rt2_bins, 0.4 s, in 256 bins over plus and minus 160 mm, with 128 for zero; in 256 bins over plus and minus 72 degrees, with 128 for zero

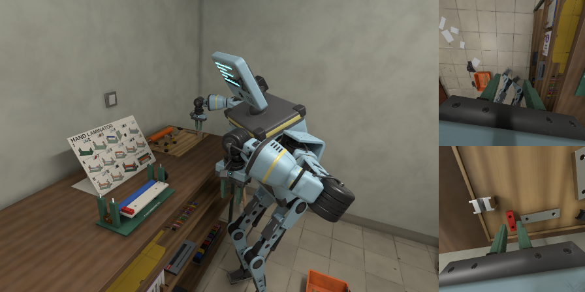R 130 -748 56, 0 -1 -100, 73 -68 0, 21. L 380 338 221, 0 0 -100, 51 -86 0, 48. Base. Camera 710 954 719, -37 -83 -41, -92 39 5

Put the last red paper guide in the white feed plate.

0 127 128 107 128 128 128 207 128 128 128 128 128 128 143 128 128 128
